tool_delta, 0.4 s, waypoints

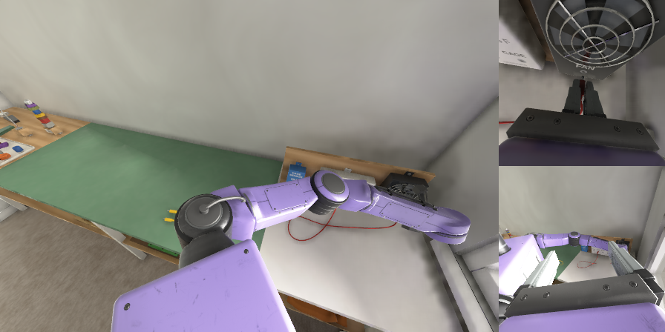R 329 175 -175, -16 7 98, 98 -7 16, 94. L 552 573 347, 21 74 64, 95 0 -31, 12. Base. Head 66 44. Camera 653, 0 69 72, 100 0 0

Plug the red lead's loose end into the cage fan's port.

R500500500 L509501510500500500489 B500500500
